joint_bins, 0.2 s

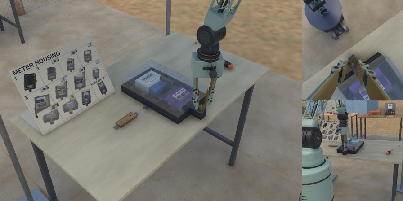R joints 0 38 125 1 17 44, 648 -2 80, 0 0 -100, 70 71 0, 33. Torso joints 158. Camera 82 963 966, 52 -58 -62, -74 -67 0

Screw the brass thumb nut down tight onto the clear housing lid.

128 128 128 128 128 66 48 128
